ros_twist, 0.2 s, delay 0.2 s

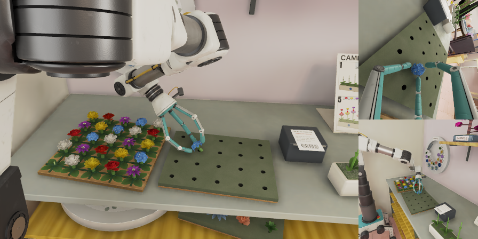R 522 -322 42, -33 -66 -67, -90 0 44, 46, tips 0 -29 199, 25 15 199, -25 15 199. Base. Camera -250 -329 604, 85 7 -52, 9 -100 1

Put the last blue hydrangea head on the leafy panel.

twist: {linear: {x: 0.000, y: 0.000, z: 0.000}, angular: {x: 0.00, y: 0.00, z: 0.00}}
gripper: {position: 0.042}
thumb: {thumb_x: 0.000, thumb_y: 0.000, thumb_z: 0.000}
index: {index_x: -0.006, index_y: -0.003, index_z: 0.000}
middle: {middle_x: 0.006, middle_y: -0.003, middle_z: 0.000}
cmd_vel: {linear: {x: 0.000, y: 0.000}, angular: {z: 0.00}}
